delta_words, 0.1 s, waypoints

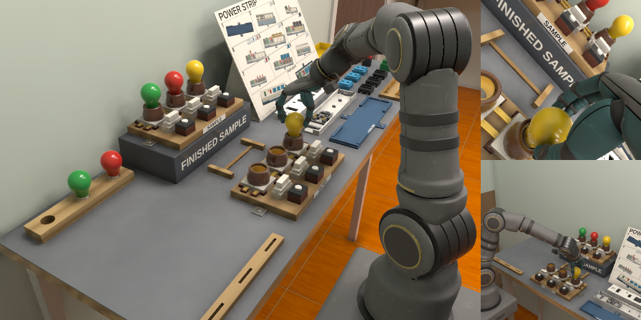R 122 481 906, 0 100 0, -86 0 50, 38, tips 12 13 104, 20 64 105, 5 63 105. Base. Camera 578, 0 54 84, 100 0 0

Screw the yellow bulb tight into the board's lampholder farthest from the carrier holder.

R down 2 near 1 cw 24 close 15t502516497i499493499m500491498 B500500500
